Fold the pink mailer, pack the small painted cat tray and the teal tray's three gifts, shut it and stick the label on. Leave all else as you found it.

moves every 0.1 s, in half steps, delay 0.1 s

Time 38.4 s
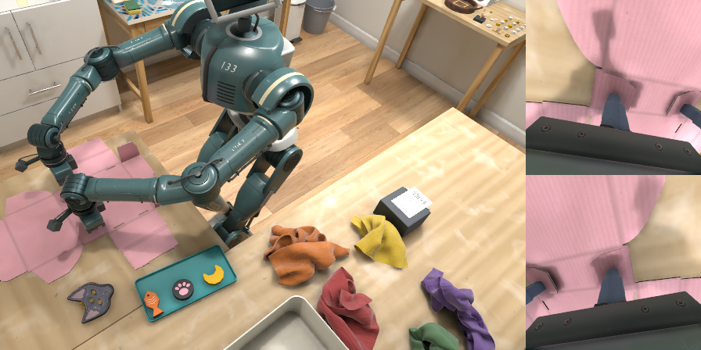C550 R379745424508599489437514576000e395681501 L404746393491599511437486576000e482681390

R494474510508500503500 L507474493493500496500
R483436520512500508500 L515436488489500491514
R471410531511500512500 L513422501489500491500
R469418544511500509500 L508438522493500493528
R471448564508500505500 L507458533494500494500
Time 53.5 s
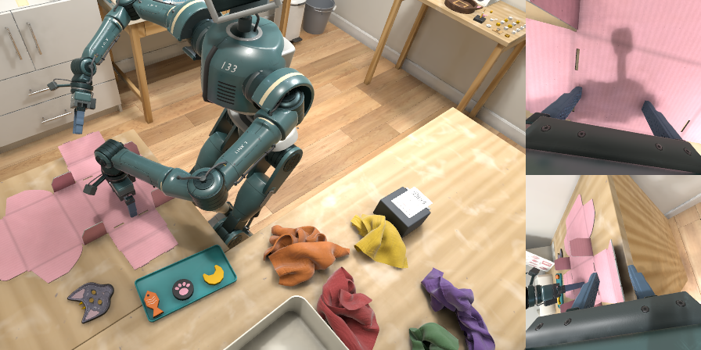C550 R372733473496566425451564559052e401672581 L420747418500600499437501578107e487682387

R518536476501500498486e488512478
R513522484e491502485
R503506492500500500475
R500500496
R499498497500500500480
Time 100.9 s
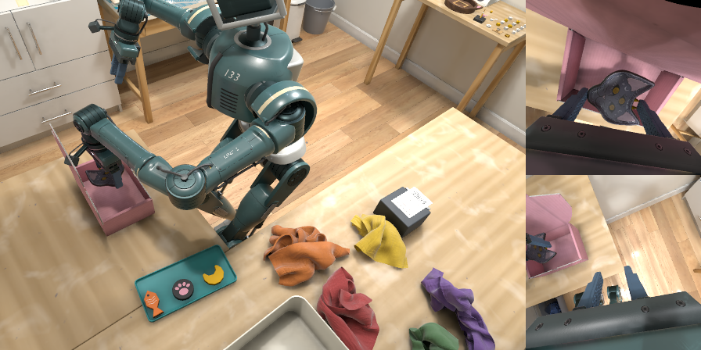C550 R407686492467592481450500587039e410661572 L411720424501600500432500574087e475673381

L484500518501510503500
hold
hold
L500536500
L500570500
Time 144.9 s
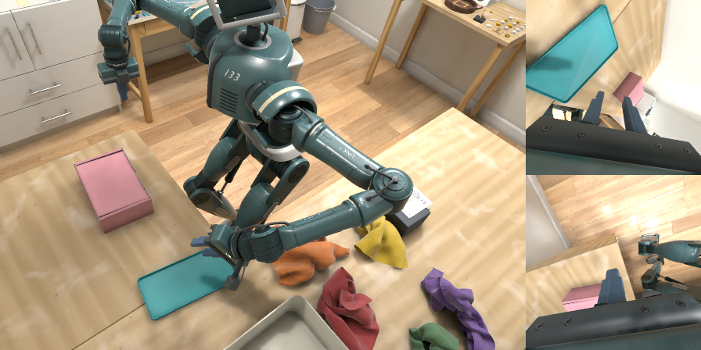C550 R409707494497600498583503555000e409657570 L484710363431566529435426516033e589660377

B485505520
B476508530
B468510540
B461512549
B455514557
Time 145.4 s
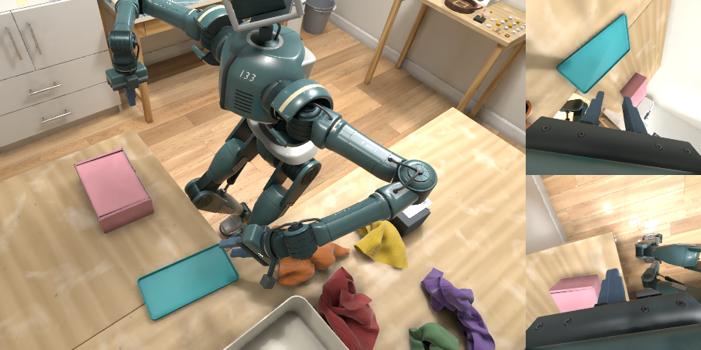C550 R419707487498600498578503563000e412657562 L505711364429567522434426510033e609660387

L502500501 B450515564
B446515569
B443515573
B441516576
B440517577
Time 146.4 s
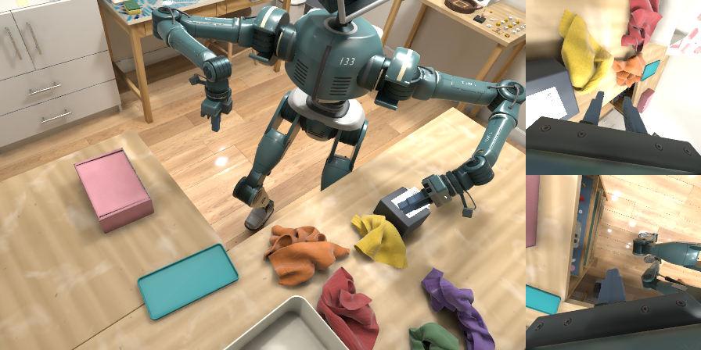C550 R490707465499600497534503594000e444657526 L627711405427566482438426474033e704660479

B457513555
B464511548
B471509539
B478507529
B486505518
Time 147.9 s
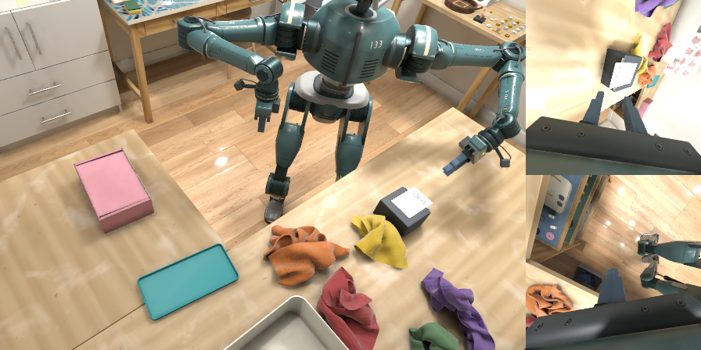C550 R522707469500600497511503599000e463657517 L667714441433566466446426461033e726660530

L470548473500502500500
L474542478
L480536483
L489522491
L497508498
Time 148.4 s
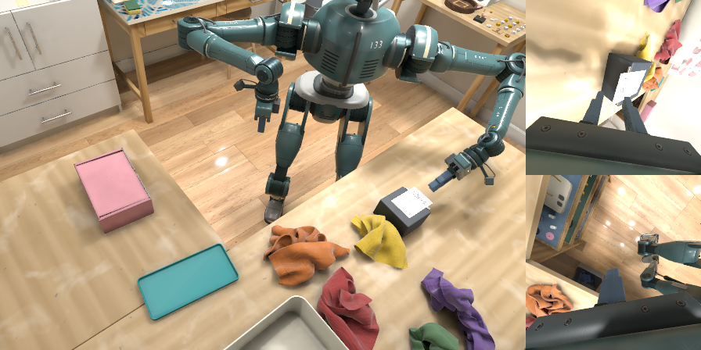C550 R522707468500600497511503599000e463657517 L660726435433567467445426462033e726662516

hold
L500500500
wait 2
L478502486
L461506472500500500496
L464506474
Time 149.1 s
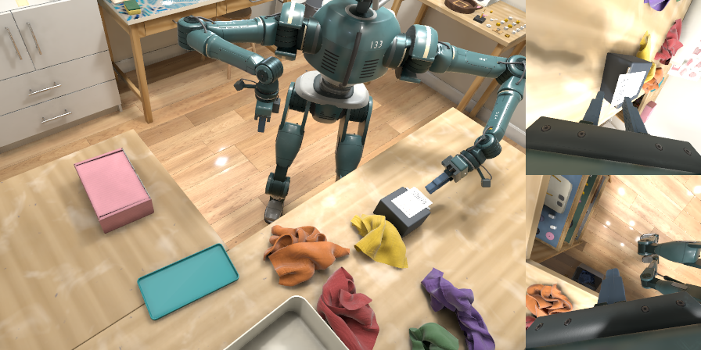C550 R522707469500600497511503599000e463657517 L657727433433566467445426462033e726662514

L478502483500500500491
L488496492
L495492497498500499493
L497492498
L493492496500500500485
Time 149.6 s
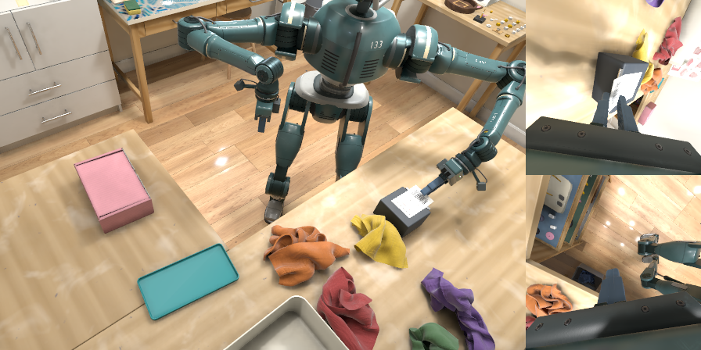C550 R522707468500600497510503599000e463657517 L653727430434567467445426462015e725663508

L493492496
L492492495
L495500497
hold
hold
hold
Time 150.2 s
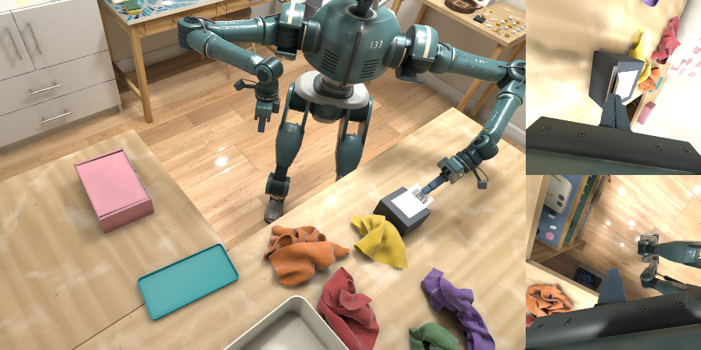C550 R522707469500600497511503599000e463657517 L652724429434567467445426462000e725663508

hold
L498484499
L499460502
L504430505499500502500
L507412507
L498408503500498500500
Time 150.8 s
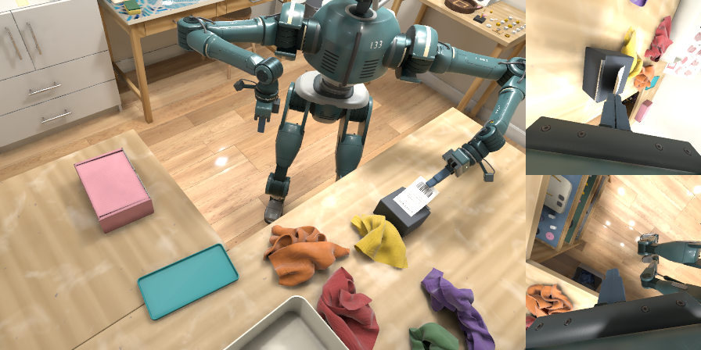C550 R522707468500600497511503599000e463657517 L652716429433567467445426462000e726662511

L477416499500496500500
L444444488500490500500
L415476476500482500500
L401494472500478500500
L400498471501480503500e474500407
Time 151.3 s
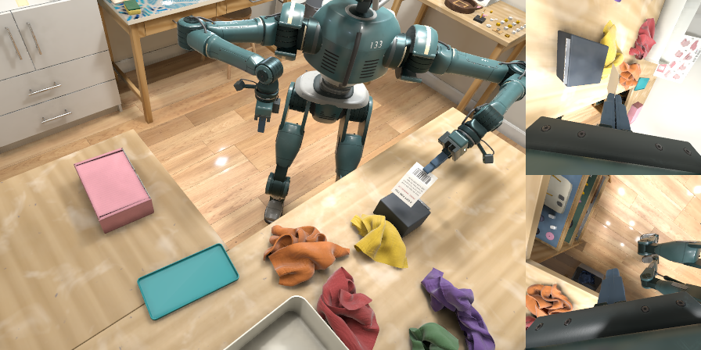C550 R522707469500600497511503599000e463657517 L641698427437567461448426458000e724661506

L400498471501480503500e462496400
L400500471500480500500e450496396
L401500472500480500500e438498396
L401500472499478502500e427500399
L401500477499478502500
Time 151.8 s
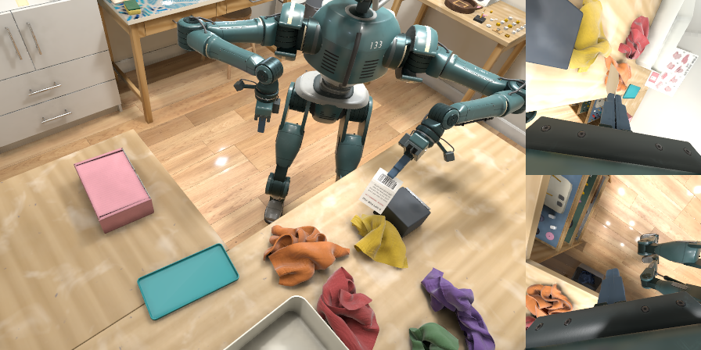C550 R522707468500600497511503599000e463657517 L613698420445567450456426449000e712661478

L400500481502480501500
L400500485502480501500
L398500492500480500500
L398500496499480502500
L398500499499480502500e379494451
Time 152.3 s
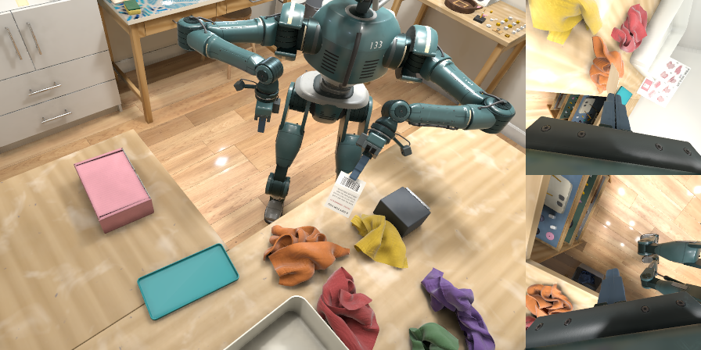C550 R522707468499600497511503599000e463657517 L582698415456567440468426441000e684662455

L398500499500480500500e375490462
L398498499500482500500
L401500498500482500500
L410500499500484500500
L442500501500490500500
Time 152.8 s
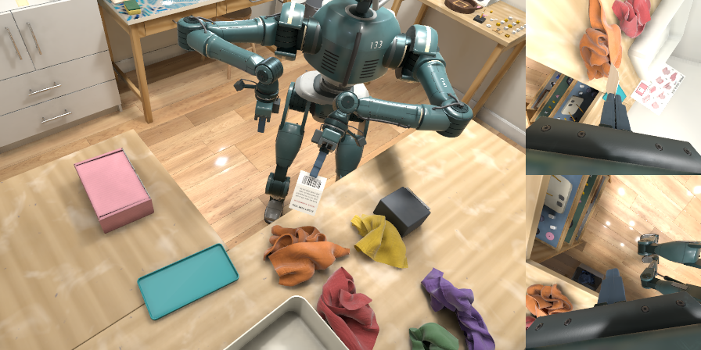C550 R522707468499600497511503599000e463657517 L554698415468567433480426436000e650661446

L478500500
L497500501
L500500500
hold
hold
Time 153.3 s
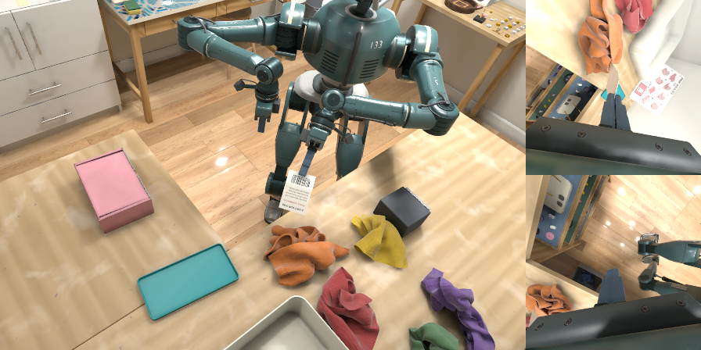C550 R522707468500600497510503599000e463657517 L549698415470567432482426435000e640661447

B501500499
B505498494
B511495483
B519491471
B527487460
B534483450
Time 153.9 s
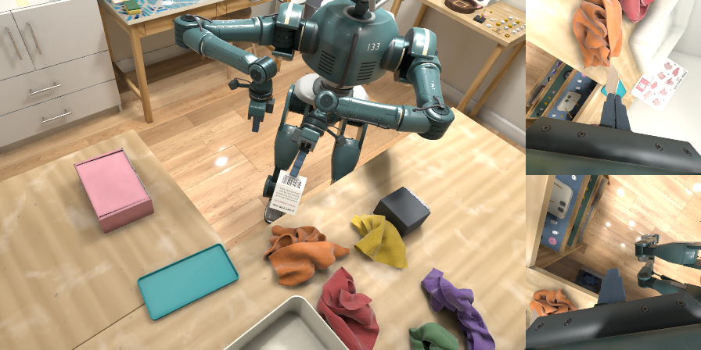C550 R515707468499600497515504599000e459657519 L540697413467567433479426437000e632661441

B540480441
B544477434
B546476429
B548475426
B549474426
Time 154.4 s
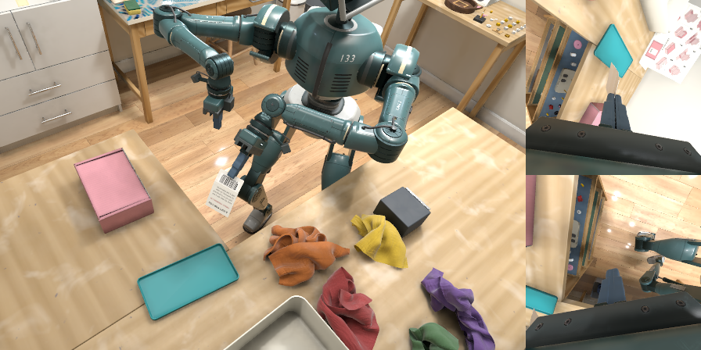C550 R483707469499600497538503592000e440657532 L495698410452567443465426443000e591661415

B549474426
B547475428
B544477433
B539480440
B534483448
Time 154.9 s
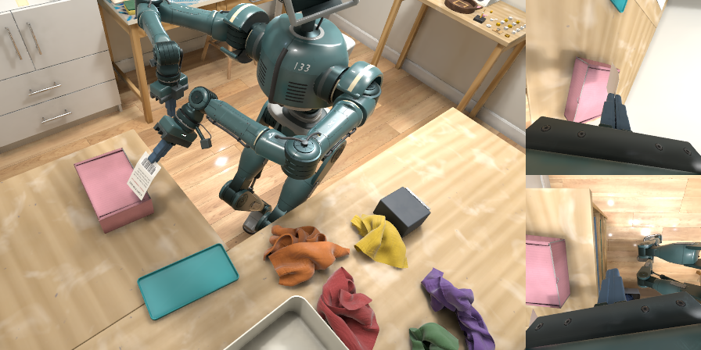C550 R447707480498600497562503578000e423657553 L441698420438567458450426455000e535661399

B528486458
B521490468
B513494480
B506498492
hold
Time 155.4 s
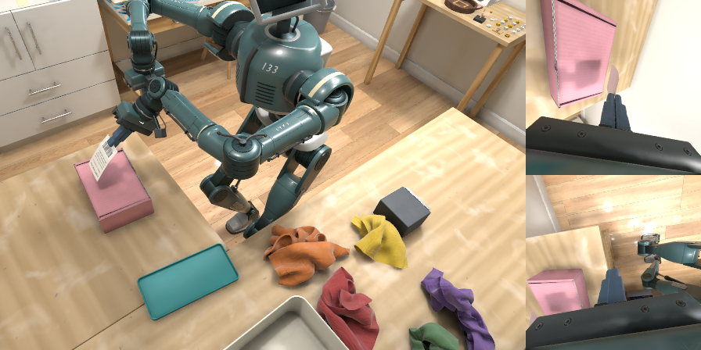C550 R430707490498600498573503569000e416657566 L416698432433567467444426463000e505661397

hold
hold
hold
R446506491501506498500
R393510481501510498500 L498504499
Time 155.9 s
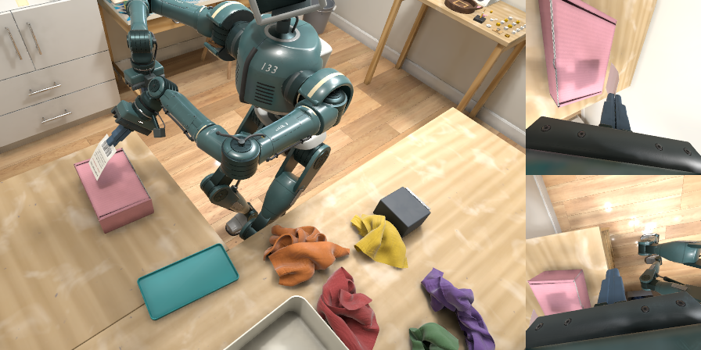C550 R429707490498600498573503568000e416657566 L415698432433567468444426463000e505661397

R374514478501512498500 L484524495
R375514476501512498500 L474546493
R375514472503512499500 L482560498
R382516462503512499500e485496438 L497566505
R404516436500510500500 L510562506
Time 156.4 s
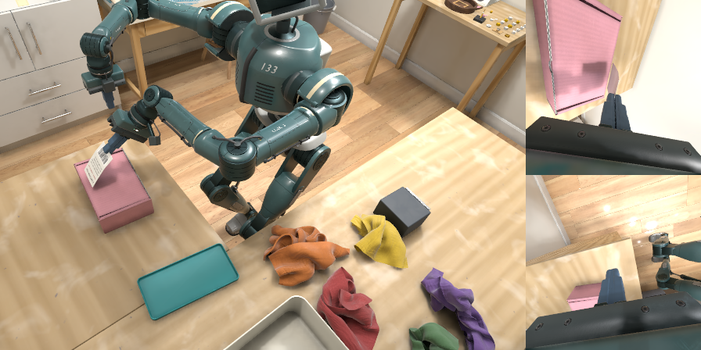C550 R397710485500600500580500560000e414659558 L411706431433567468444426463000e503666398

R430514410499506502500 L515556510
R463516391 L517548511
R490518382 L517542511
R510518381 L515536510
R525518383 L512528508
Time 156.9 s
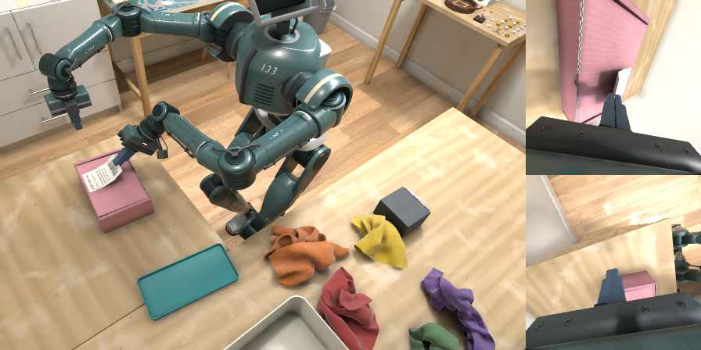C550 R380715460501600500583500556000e411660529 L415721434433567468444426463000e504674399

R544518395 L508516505
R561518409
R569520416
R567524422
R548534443
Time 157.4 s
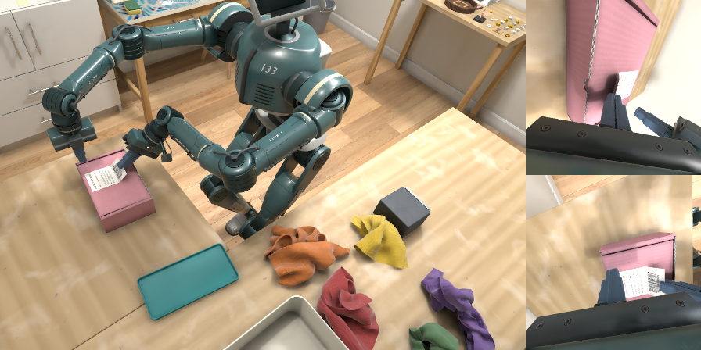C550 R391719435500600500583500556000e418663504 L417725435432566468444425463000e504677399

R528542468
R511540486
R503530495500500500500
R498516499
R500512500
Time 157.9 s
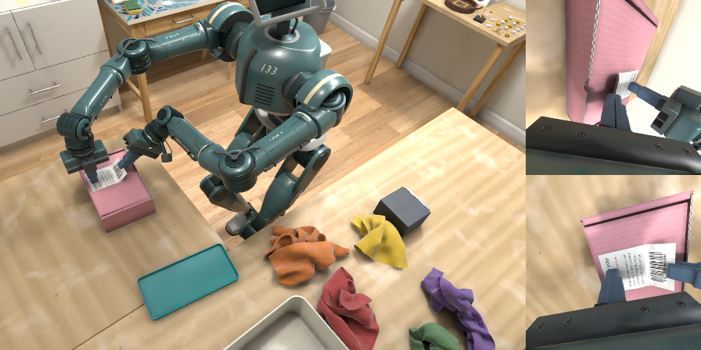C550 R400729424500600500583500555000e423667495 L417725435433566468444426464000e504677399

hold
hold
L500500500502498501510
L498500499502498501509
hold
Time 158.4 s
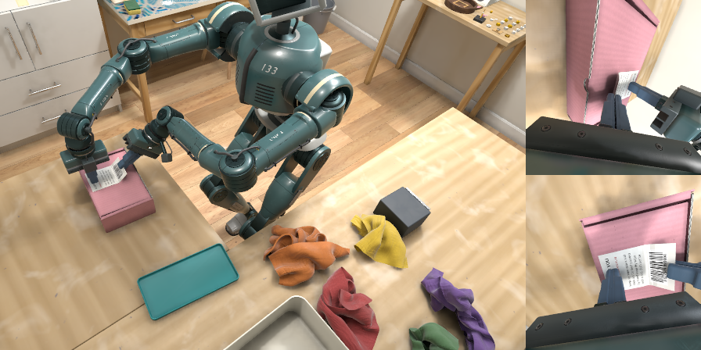C550 R400729424500600500583501555000e423667495 L417725435433566468444425464000e504677399

hold
L500500500501500498507
hold
hold
L498500499
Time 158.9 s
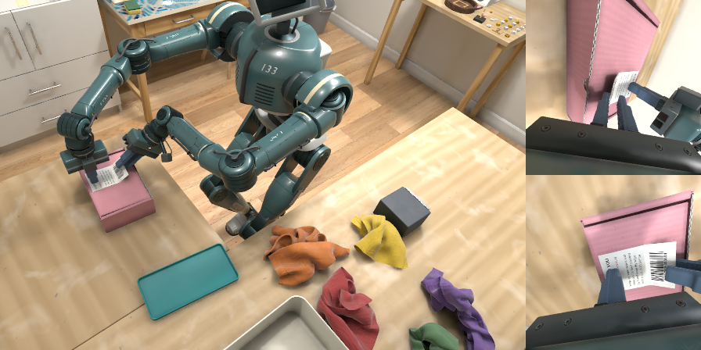C550 R400729424500600500583500555000e423667495 L417725435433567468444426463015e504677399

L500500500
L506500502500502500500
R502506501 L508502503
R505494503501502498500 L508502503
R517490511 L521500509
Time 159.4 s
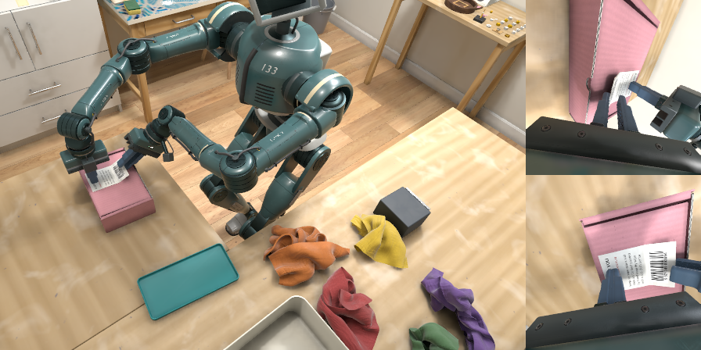C550 R400729424500600500583501555000e423667496 L418725435433567468444426463015e505677398

R530492519500502500500 L541496517501500498500
R530504519 L554494501506500490510
R514516511 L558492466513500480500
R503518502 L559490438517500473512
L560486429518498471500
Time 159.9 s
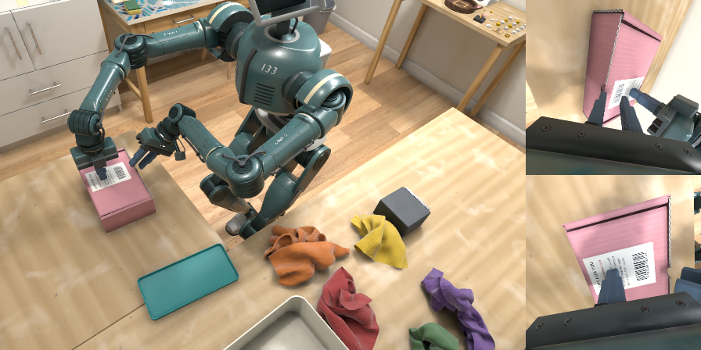C550 R406729427500600500584500554000e419667501 L428724436436571471440430461024e510675392

R502504501 L560482429518498471507e567466451
R503492502 L559476426517500473500
R515488510 L560470425516500475507
R530492519 L562468426516500475500
R528504520 L562468426516500475507
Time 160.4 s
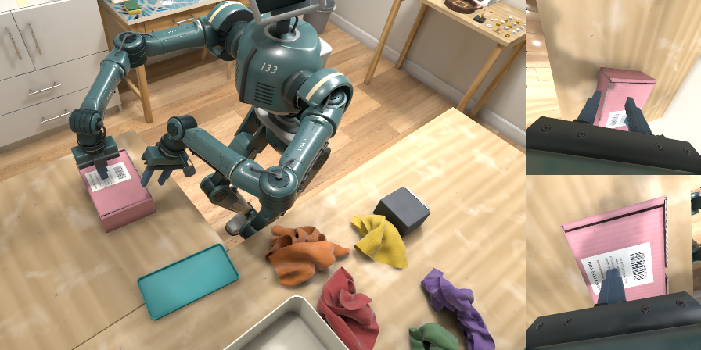C550 R407728428500600500584500554000e419666502 L446718414460590485424458450046e529667379

R513516509 L561468427516500475500
R503518502 L562470426516500475507
R500510500 L562468426515500476500
R502502501 L547476445512500482500
R503492502 L519490474
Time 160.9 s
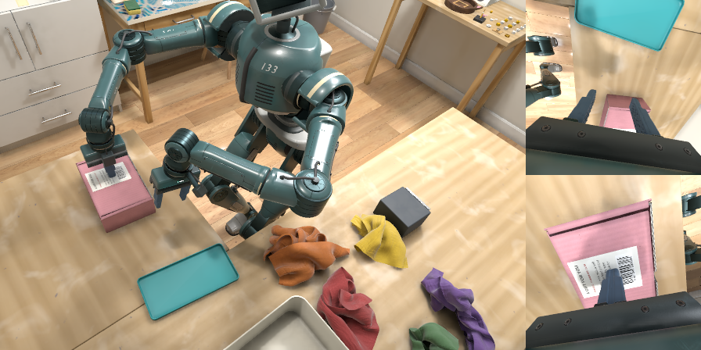C550 R411729431500600500584500554000e417666506 L463708393482598500418485446060e545662373

R515486510 L503498495502500497500
R534492522
R533506523
R516516513
R503516502
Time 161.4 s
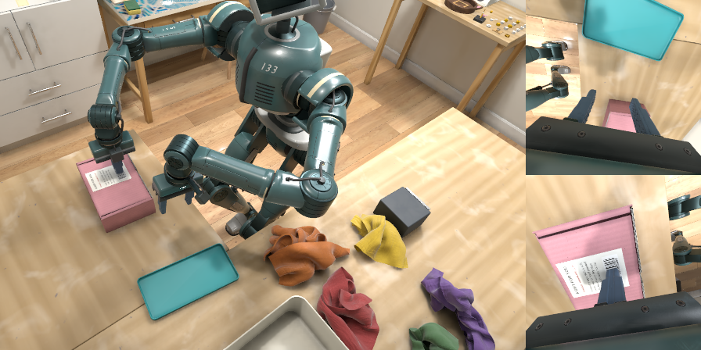C550 R417728434500600500584500554000e416666509 L466707390486599503417490445060e546661373

R503510499
R500496500
R501472503 L498502499
R493454519500500500510
R481452547
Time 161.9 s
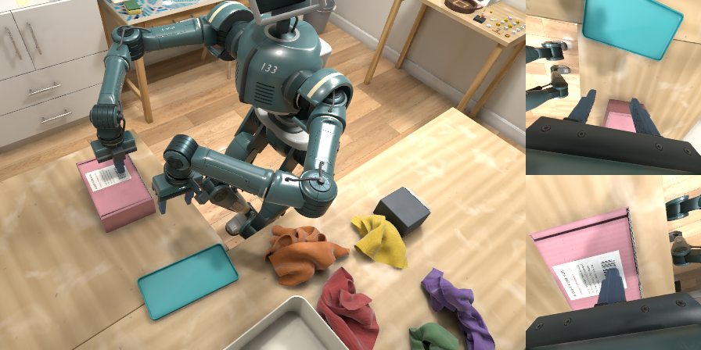C550 R417729435500600500584500554000e415665510 L466707390486599503417490445060e546661373

R471456567500500500520
R470458573
R471460574501500498512
R472462573
R470462573500500500511
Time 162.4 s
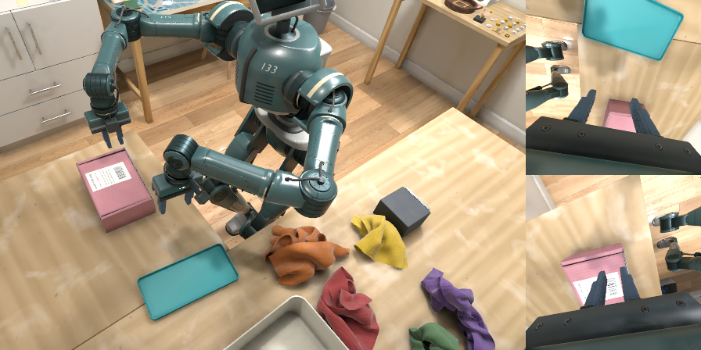C550 R411715452500600500584500554029e411659528 L466707390486599503417490445060e546661373

R470462573
R478470557
R490486527
hold
hold
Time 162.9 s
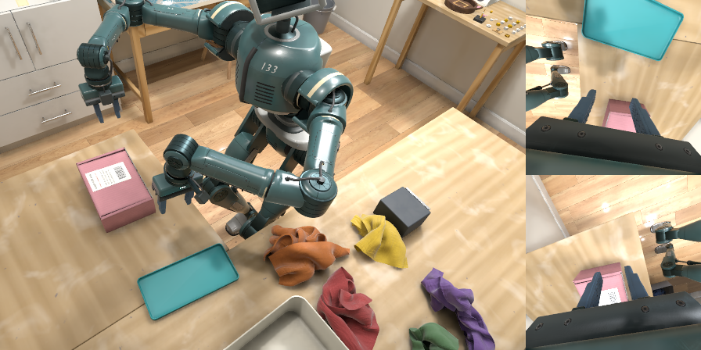C550 R404706468500600499584500554040e411657543 L466707390486599503417490445060e546661373

hold
hold
hold
hold
hold
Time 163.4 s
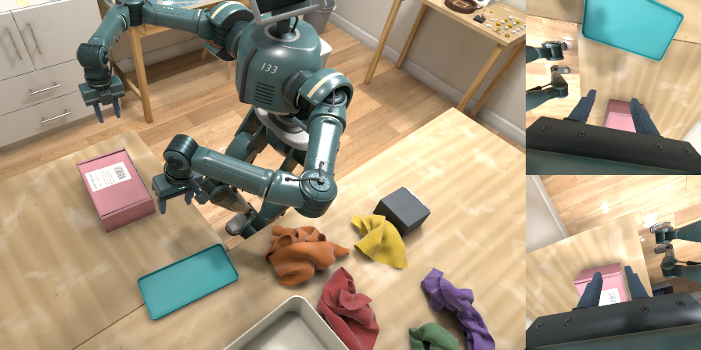C550 R404707468500600500584500554040e411657543 L466707390486599503417490445060e546661373

hold
hold
hold
hold
hold
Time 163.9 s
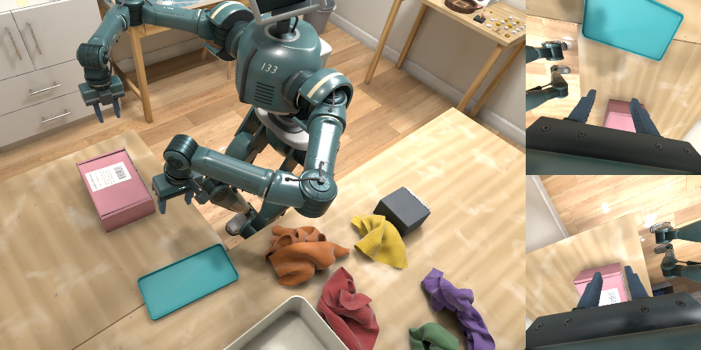C550 R404707468500600500584500554040e411657543 L466707390486599503417490445060e546661373

done
